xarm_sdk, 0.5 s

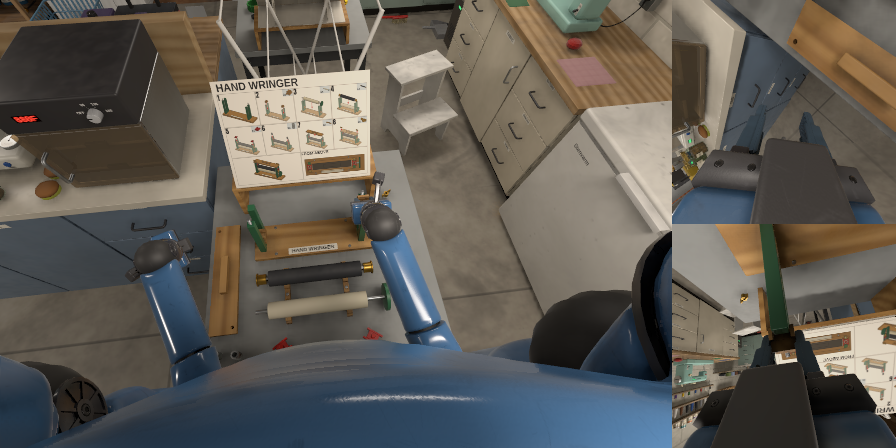R 538 -141 207, 70 0 -71, 0 100 0, 31. L 489 384 153, 51 21 -83, -78 -29 -55, 49. Base. Head -7 62. Camera 95 -8 930, 47 -6 -88, -12 -99 0
right.set_servo_cartesian([537.6, -141.5, 207.3, -179.7, 44.8, -179.8])
right.set_gripper_position(284)
left.set_servo_cartesian([488.8, 384.2, 153.3, -146.6, 0.9, -68.8])
left.set_gripper_position(446)
base.move(0.0, 0.0, 0.0)
head.move(-6.9, 61.7)

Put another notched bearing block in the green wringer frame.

right.set_servo_cartesian([537.7, -141.3, 193.3, -179.7, 44.8, -179.9])
right.set_gripper_position(231)
base.move(-0.2, -0.1, 0.0)
